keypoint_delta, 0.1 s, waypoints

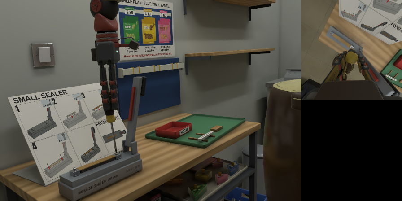R -124 142 844, 1 100 -1, 10 0 100, 31. Camera 380, -1 17 99, 100 5 0

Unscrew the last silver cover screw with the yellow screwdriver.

R500502502529500515474500483
